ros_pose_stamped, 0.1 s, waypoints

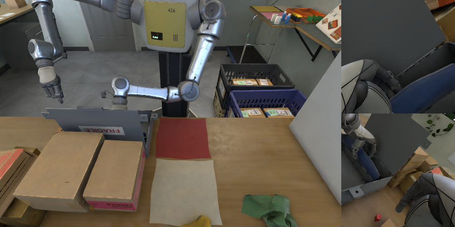R 562 -392 163, 11 9 -99, 78 62 14, 23, tips 14 23 134, 16 78 135, 7 47 80, -11 43 71. L 643 -77 65, 23 6 -97, -94 -22 -24, 45, tips 14 -21 134, 25 -82 136, 7 -81 136, -11 -82 132. Base. Camera 1047 298 682, -69 -21 -69, -28 96 -1
right_pose: {position: {x: 0.5623, y: -0.3921, z: 0.1629}, orientation: {x: 0.434, y: 0.898, z: 0.063, w: 0.030}}
right_gripper: {position: 0.0235}
right_thumb: {thumb_x: 0.0141, thumb_y: 0.0231, thumb_z: 0.1339}
right_index: {index_x: 0.0165, index_y: 0.0785, index_z: 0.1352}
right_middle: {middle_x: 0.0068, middle_y: 0.0470, middle_z: 0.0803}
right_ring: {ring_x: -0.0106, ring_y: 0.0431, ring_z: 0.0712}
left_pose: {position: {x: 0.6427, y: -0.0770, z: 0.0647}, orientation: {x: -0.779, y: 0.616, z: -0.075, w: 0.095}}
left_gripper: {position: 0.0447}
left_thumb: {thumb_x: 0.0137, thumb_y: -0.0208, thumb_z: 0.1344}
left_index: {index_x: 0.0245, index_y: -0.0820, index_z: 0.1359}
left_middle: {middle_x: 0.0066, middle_y: -0.0815, middle_z: 0.1357}
left_ring: {ring_x: -0.0112, ring_y: -0.0817, ring_z: 0.1316}
base: {forward: 0.0000, left: 0.0000, turn_left: 0.000}

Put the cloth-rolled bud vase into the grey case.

right_pose: {position: {x: 0.5624, y: -0.3917, z: 0.1633}, orientation: {x: 0.434, y: 0.898, z: 0.063, w: 0.030}}
right_thumb: {thumb_x: 0.0143, thumb_y: 0.0224, thumb_z: 0.1339}
right_index: {index_x: 0.0164, index_y: 0.0785, index_z: 0.1352}
right_middle: {middle_x: 0.0067, middle_y: 0.0467, middle_z: 0.0803}
right_ring: {ring_x: -0.0106, ring_y: 0.0431, ring_z: 0.0713}
left_pose: {position: {x: 0.6423, y: -0.0772, z: 0.0615}, orientation: {x: -0.778, y: 0.615, z: -0.080, w: 0.104}}
left_gripper: {position: 0.0448}
left_thumb: {thumb_x: 0.0137, thumb_y: -0.0203, thumb_z: 0.1338}
left_index: {index_x: 0.0246, index_y: -0.0816, index_z: 0.1356}
left_middle: {middle_x: 0.0066, middle_y: -0.0818, middle_z: 0.1354}
left_ring: {ring_x: -0.0112, ring_y: -0.0820, ring_z: 0.1316}
